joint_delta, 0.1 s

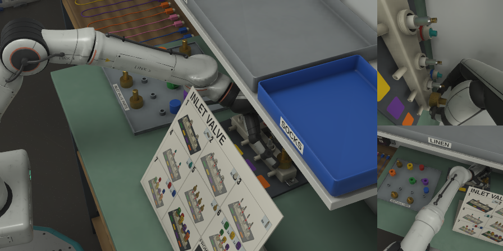R joints 1 31 86 -83 31 19, 836 -158 64, 19 -74 -64, 97 24 2, 16, tips 21 39 176, 22 90 178, 9 62 97, -14 57 86, -30 57 78. Torso joints 320. Base. Camera 407 -1131 1130, 14 72 -68, 98 -22 -3

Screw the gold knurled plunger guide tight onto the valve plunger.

R497510478533531477485t502519495i503481494m500500496r499501496l500501497 B500500500
